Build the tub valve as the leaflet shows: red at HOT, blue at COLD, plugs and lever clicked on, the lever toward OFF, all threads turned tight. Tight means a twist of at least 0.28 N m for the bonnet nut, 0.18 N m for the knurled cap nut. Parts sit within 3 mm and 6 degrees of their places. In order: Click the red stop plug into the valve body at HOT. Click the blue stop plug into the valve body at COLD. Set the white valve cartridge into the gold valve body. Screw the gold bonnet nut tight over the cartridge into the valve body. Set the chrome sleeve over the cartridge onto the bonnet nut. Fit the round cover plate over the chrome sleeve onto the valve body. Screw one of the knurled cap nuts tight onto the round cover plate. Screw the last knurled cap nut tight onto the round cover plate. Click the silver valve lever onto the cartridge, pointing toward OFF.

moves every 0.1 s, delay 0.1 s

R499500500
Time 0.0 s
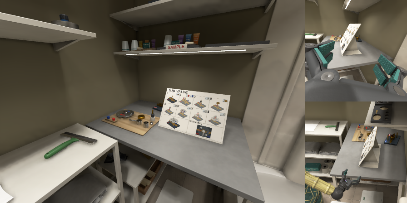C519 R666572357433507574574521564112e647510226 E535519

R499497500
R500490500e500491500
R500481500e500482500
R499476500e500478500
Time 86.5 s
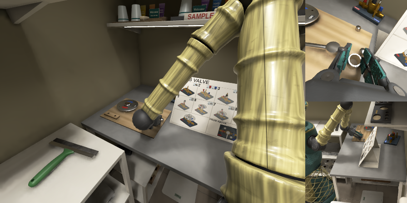C531 R502611384525561575595499469036e561481339 E470531

hold
R500495500
R500490501
R503484506
R506480514500501500500
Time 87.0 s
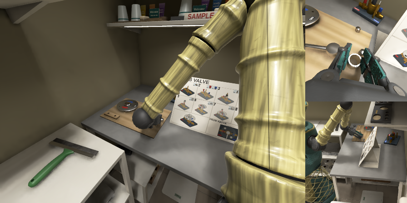C531 R503610384525561575595499469036e562480337 E470531

R511479524500503500500
R515479533500504500500
R518480541500505500500
R520482544500505500500
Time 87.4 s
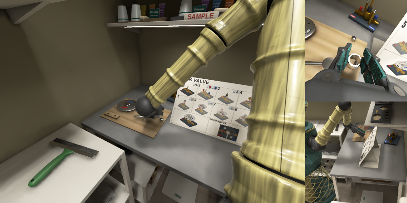C531 R507601394528561574594499466036e572478332 E470531

R520484545500505500500
R520484546500506500500
R520483546500506500500
R520483546501505500500
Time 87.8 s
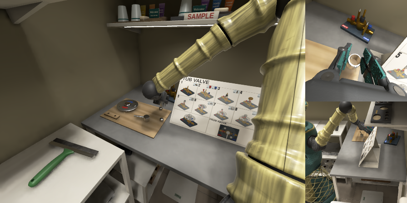C531 R516593414533562571591499458036e580481332 E470531

R521483545501505500500
R521483545500505499500
R520484546501505499500
R519484546501505500500
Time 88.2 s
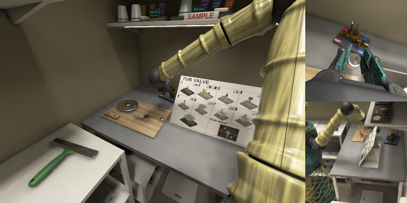C531 R526586435539562568587499451036e582484335 E470531

R520483546501505500500
R520484545501505499500
R519486543501505499500
R517489540501504499500
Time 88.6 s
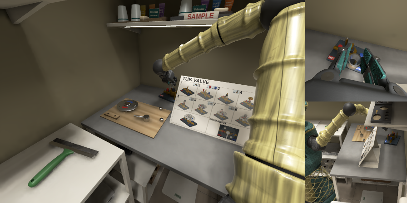C531 R535579455545562565583499444036e581487340 E470531

R513497532502503499500
R509506523501502500500
R504515513501501500500
R501520504
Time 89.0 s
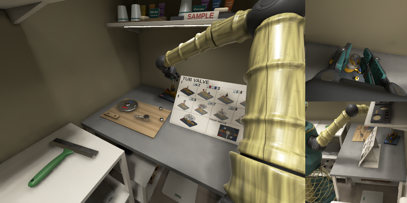C531 R541578470548561563580499439036e579492346 E470531

R500520500
R499517499
R499512499
R499508499
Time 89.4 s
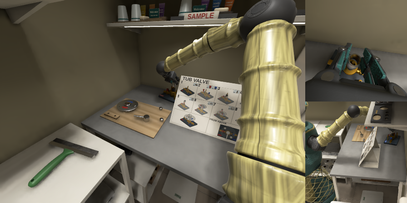C531 R542586471549561563579499439036e578495350 E470531

hold
hold
hold
hold
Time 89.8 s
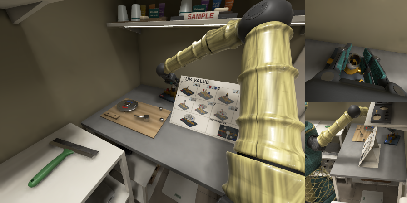C531 R542588471548561563579499439036e577496350 E470531

R500500500500501500500
R500502499
R499504499
R500506499
R500509499
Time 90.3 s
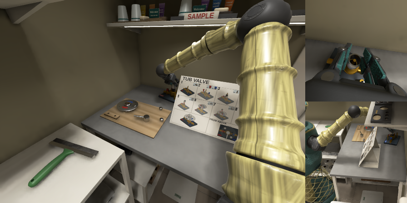C531 R542590471549561563579499439036e577497351 E470531

R500510499
R500510500
R499509500
R499506499
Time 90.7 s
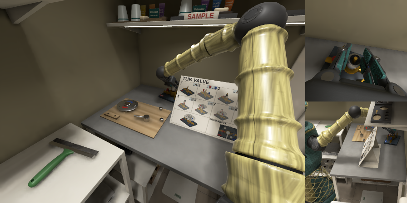C531 R542594471549561563579499439036e576498353 E470531

R500503499
hold
hold
hold
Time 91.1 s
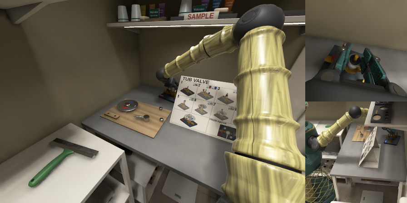C531 R542596471549561563579499439036e576499353 E470531

R500501500500500500513
hold
hold
hold
R499496499
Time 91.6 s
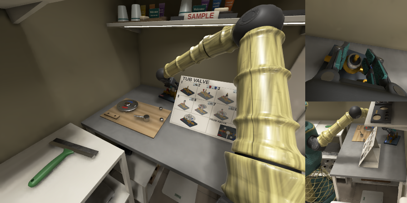C531 R542596471549561562579499439049e576499353 E470531

R499492499
R499485499
R499477499
R495474498498499500500e500489490
